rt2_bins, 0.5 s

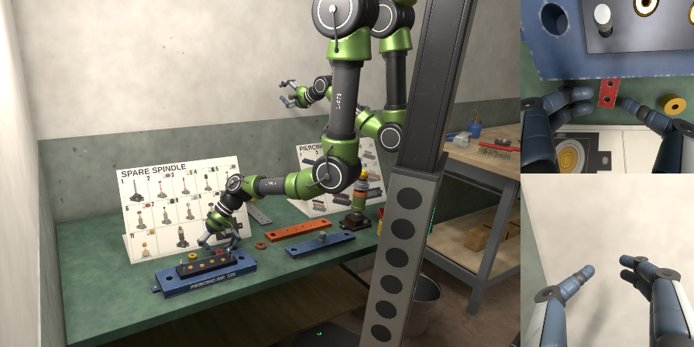R 512 -353 1236, 95 -30 5, -5 2 100, 35, tips 0 -27 145, 12 25 146, -12 26 146. L 408 247 791, -1 -1 -100, 61 79 -1, 34, tips 0 26 129, 12 -25 131, -12 -25 131. Base. Camera -212 1093 1489, 46 -81 -37, -86 -51 4

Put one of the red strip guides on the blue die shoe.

0 128 128 128 128 128 128 184 128 128 128 128 128 128 128 128 128 128 128 126 128 128 128 205 128 124 128 128 132 128 128 132 128 128 128 128
